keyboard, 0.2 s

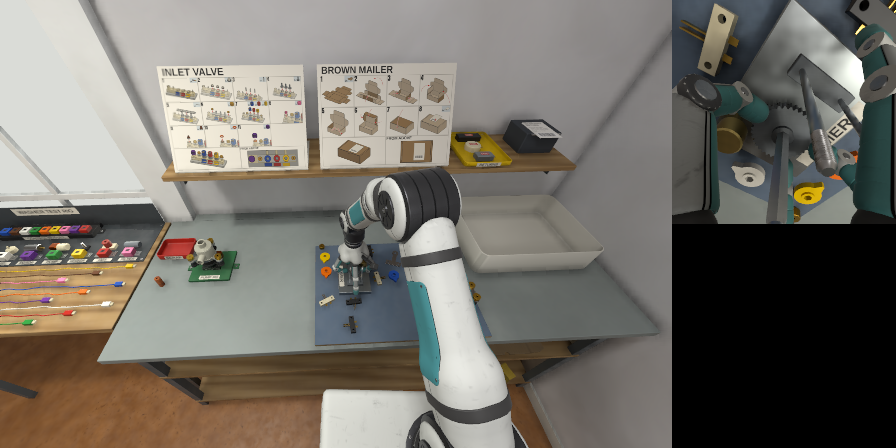R 65 807 576, 5 100 1, -96 4 26, 47, tips 0 -34 136, 89 -29 145, 18 24 133, -18 25 133, -89 -29 145. Base. Camera 857, 0 71 71, 100 0 0

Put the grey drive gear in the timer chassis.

> r13 z3 thumb 0 -1 1 middle 0 1 0 ring -1 0 0
